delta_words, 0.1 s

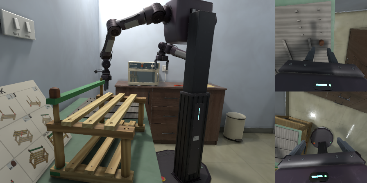R 227 85 1496, 0 100 0, 93 0 37, 110. L -264 263 1334, 0 100 0, 15 0 99, 41. Base. Camera 367, 1 21 98, 100 -3 0

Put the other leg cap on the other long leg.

R right 0 L left 1 down 32 near 1 tipaway 0 B500500500
